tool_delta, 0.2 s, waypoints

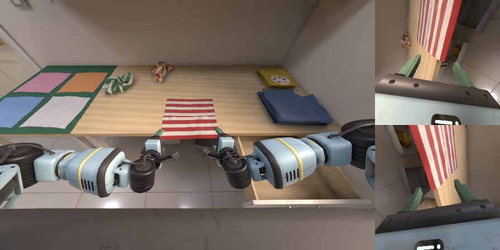R 130 478 301, -7 50 86, 0 -87 50, 80. L -115 478 291, 7 50 86, 0 86 -51, 80. Base. Head 0 52. Camera 1304, 0 78 62, 100 0 0

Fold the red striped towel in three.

R499485509490500499500 L500515509510500501500
